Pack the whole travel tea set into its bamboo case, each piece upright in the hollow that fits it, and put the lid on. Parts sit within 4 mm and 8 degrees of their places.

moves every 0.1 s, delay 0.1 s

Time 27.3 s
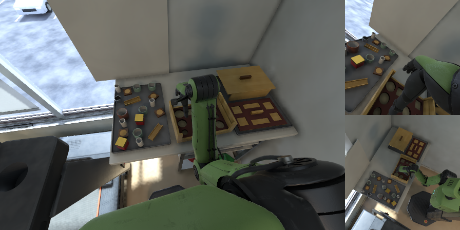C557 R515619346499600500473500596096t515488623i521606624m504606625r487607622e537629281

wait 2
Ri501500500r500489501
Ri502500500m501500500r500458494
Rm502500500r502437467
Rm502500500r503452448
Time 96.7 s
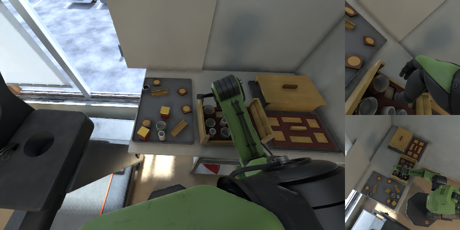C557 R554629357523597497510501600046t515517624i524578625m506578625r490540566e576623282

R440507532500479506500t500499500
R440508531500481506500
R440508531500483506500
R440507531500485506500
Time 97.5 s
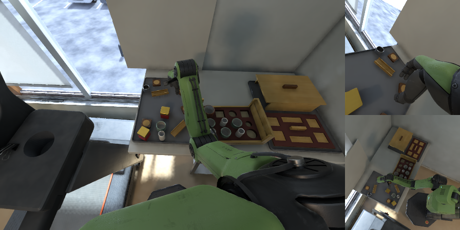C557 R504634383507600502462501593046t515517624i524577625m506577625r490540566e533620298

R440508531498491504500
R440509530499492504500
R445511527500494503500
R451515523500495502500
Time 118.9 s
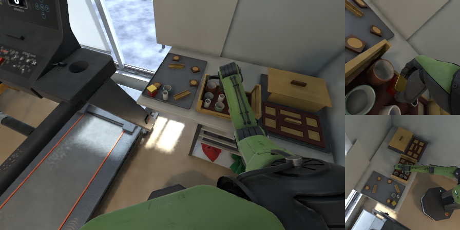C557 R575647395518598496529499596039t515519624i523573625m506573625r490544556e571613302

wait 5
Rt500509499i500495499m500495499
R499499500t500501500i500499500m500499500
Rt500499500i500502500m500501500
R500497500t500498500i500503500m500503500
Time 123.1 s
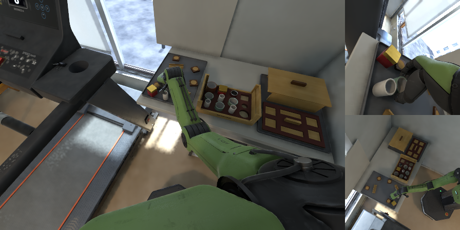C557 R496652399522596519433500575043t515517625i524575626m506575626r490540566e526613305

Rt500503500i500499500m500498499
Rt501509498i500498499m500495498r500500498
Rt501515498i499495499m500493499r500500497
Rt501516497i499494499m500492498r500500497
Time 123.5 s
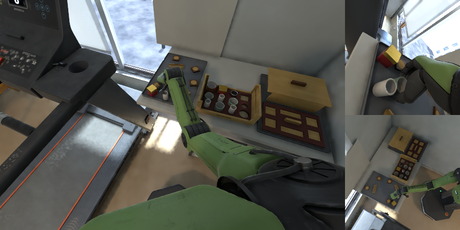C557 R496653399522596519433500575041t515517624i524573625m506574625r490540565e526613305

Ri499493499m500491498r500500497
R500494500r500500497
R500482500r500500497
R500466501r500500497
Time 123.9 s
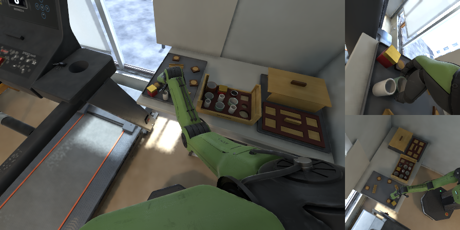C557 R496651399522596519433500575040t515518624i524573625m506573626r490541561e526613304

R500453500501501501500
R504450498501502501500r500501497
R511458496501504501500
R524470492500507500500
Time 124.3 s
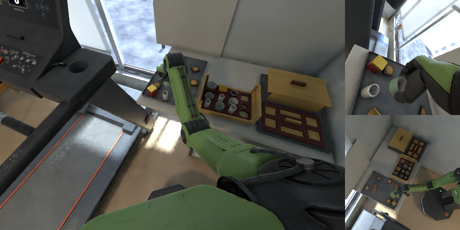C557 R497633398521596520435498576040t515518624i524573625m506573626r490541557e525611307

R540481486499511500500r500501499
R553489481498514499500
R560495478498517499500
R562499477498520500500
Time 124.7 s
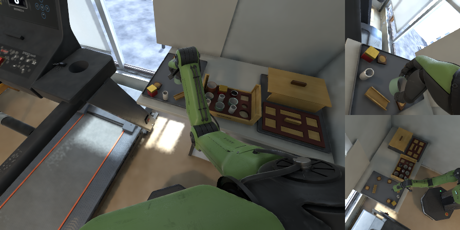C557 R514625392524596515448499586040t515518624i524573625m506573626r490542556e534614306

R564501476499522500500
R564500475500524500500
R564500475499525500500
R564500475499528500500
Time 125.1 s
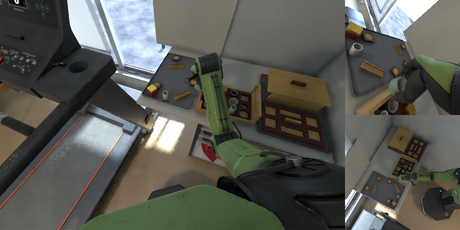C557 R541625382527596506479500598040t515518624i524573625m506573626r490542556e552619300

R563500476499530500500
R562500476499531499500
R559500477499532499500
R556500478499532499500
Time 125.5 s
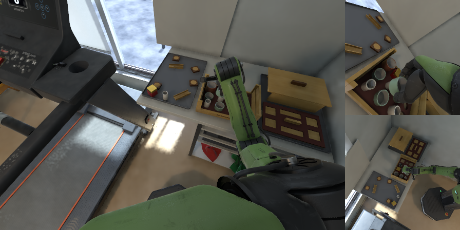C557 R566626371527596493522501598040t515518624i524573625m506573626r490542556e573617295

R554500478500532498500
R553504479500531496500
R551510480500528496500
R541519484500522497500
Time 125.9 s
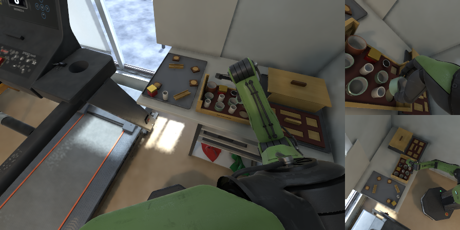C557 R588627362524595481562500578040t515518624i524573625m506573626r490542556e589611291

R526528489500514499500
R513534494500507501500
R505535497500502502500
R501526499
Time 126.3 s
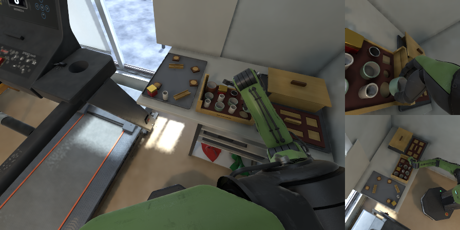C557 R598639358521595477576499565040t515518624i524573625m506573626r490542556e594610286

R500512500
hold
hold
hold
R498502500500496500500
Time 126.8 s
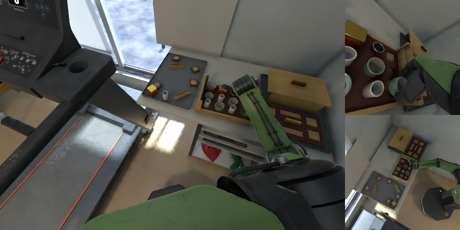C557 R598644358520595477575500566040t515518624i524573625m506573626r490542556e594612284

R497505500500493499500
R498507500501494500500t499515498r500501500
R499509500501496500500
R501509500500498500500
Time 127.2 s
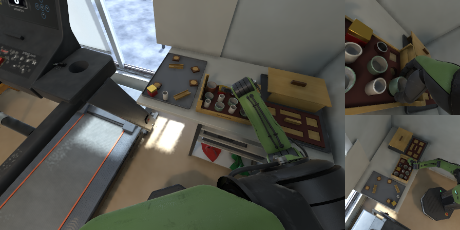C557 R598646358522595479571499571040t515518624i524573625m506573626r490543556e594613282

R503507500
R501507500500499500500
R499507500500497500500
R499505500
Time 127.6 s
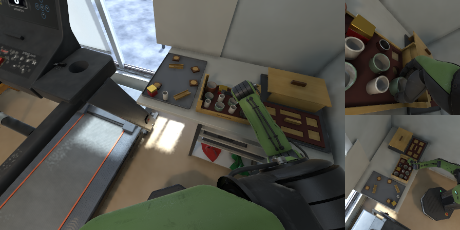C557 R598649358522595480569499572040t514518625i524573625m506573626r490543556e594613280

R499502500500499500500
R499500500
Rt502515497
Rt501512498i500495499m500494498
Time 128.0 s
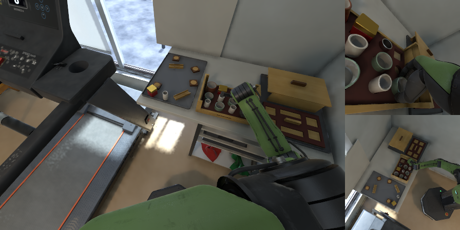C557 R598651359523595480567499574040t514518625i524572625m506573626r490543556e594613279

Rt500504500i500498500m500498500
Rt499499500i500501500m500501500
Rt500498500i500502500m500502500
R500497500t500497500i500503500m500503500
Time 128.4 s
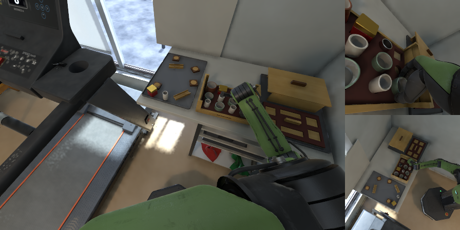C557 R598651358523595480567499574043t514516625i524574625m506575626r490543556e594613279

R500488500500501499500t500496500i500504500m500504500
R499477500500502498500t500497500i500505500m500505500r500498504
R498467501500501497500t501499500m500503500r500499505
R494462502499499497500t501501500r500499505
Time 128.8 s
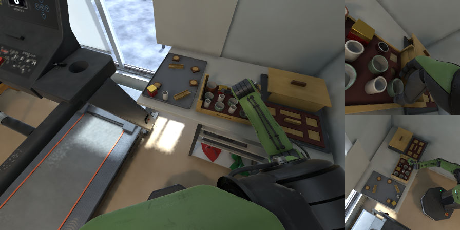C557 R598644358524595480569498573052t514513625i524579625m507580626r490542558e595612281

R483466505499493499500m500500499r500499505
R470474508500487501500t500505500i500495500m500495499r500498505
R456484511500479503500t500506500m500494500r500499504
R447491513499473504500i500495500m500495500
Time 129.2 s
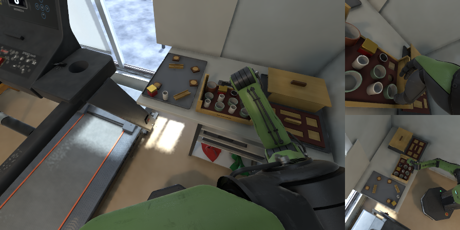C557 R589631361527595483558498581046t515516625i524577625m507577625r490540565e593611286

R442496515499470503500t500502500i499499500m500499500
R442499516499469502500t501506499i499496499m500497499r500500499
R441500516500469501500t500502500i500498500m500498500r500500499
R440500516500469501500t500507499i500496500m500496500r500500499
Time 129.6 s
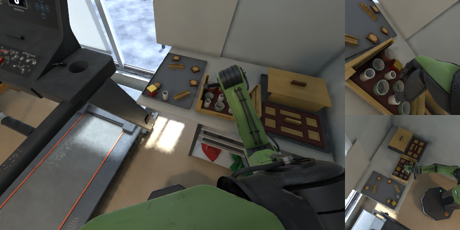C557 R566630367528596494518501598036t515521624i523572625m506573625r490540565e579618289

R437499516501470501500t500499500i500501500m500500501r500500501
R436500517501471500500t500498500m500501500
R436500516500473500500
R436500516500474500500
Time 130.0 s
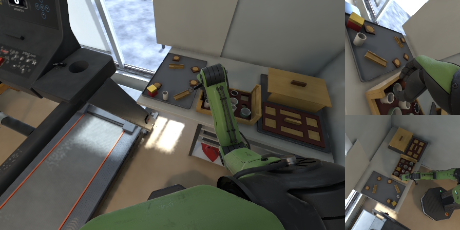C557 R540629375528596507475500597036t515522624i523573625m506572625r490540566e559623292

R436499516500476500500
R436499516500477500500
R437501515501479501500
R440505514501481501500
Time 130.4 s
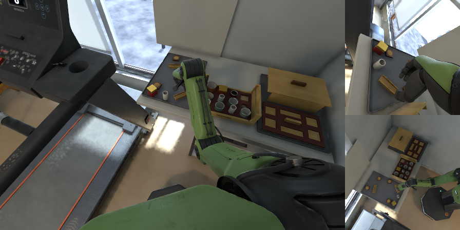C557 R513629381524596515444501583037t515521624i523573625m506573625r490540566e538621297

R450513511501485501500
R463520507501490501500
R479525503500494500500
R490526501
